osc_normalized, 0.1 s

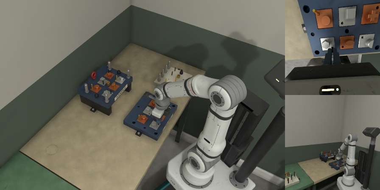R 59 -297 70, 0 0 -100, -93 -38 0, 5. Base. Camera 651 253 1142, -44 -51 -74, -79 61 4

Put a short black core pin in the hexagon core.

[0.000, 0.000, -0.004, 0.000, 0.000, 0.000, 1.00, 0.000, 0.000, 0.000]
